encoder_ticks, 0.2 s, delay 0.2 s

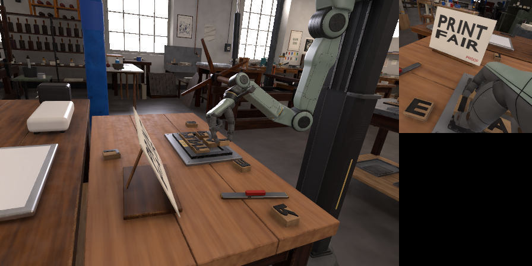R joints 9 -1 124 30 -91 0, 515 74 80, -8 41 -91, 99 15 -2, 23, tips 19 27 149, 20 84 150, 8 53 76, -13 50 68. Torso joints 683. Base. Camera 860 877 403, -28 -90 -34, -96 27 8
2155,2039,3455,2387,1010,2046,23,19,27,149,20,84,150,8,53,76,-13,50,68,683,0,0,2048

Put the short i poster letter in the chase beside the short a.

2234,2069,3420,2413,988,1996,8,21,47,144,23,65,145,8,53,76,-13,52,68,683,0,0,2048
